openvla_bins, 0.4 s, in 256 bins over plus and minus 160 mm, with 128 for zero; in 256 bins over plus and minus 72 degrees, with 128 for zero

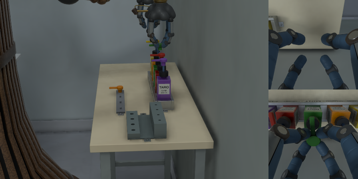R 113 -203 1821, 1 94 34, 68 -26 69, 22, tips 0 -20 178, 21 0 178, 0 21 178, -20 0 178. L 78 -342 2163, 1 94 34, -73 -22 64, 50, tips 0 35 178, 35 0 178, 0 -35 178, -35 1 178. Base. Camera 656, -1 -94 -34

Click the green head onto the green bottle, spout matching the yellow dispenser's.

128 130 128 128 130 129 10 128 128 128 128 128 128 128 128 128 128 128 128 128 128 128 128 128 128 65 128 128 128 128 128 128 128 128 128 128 128 128 128 128 128
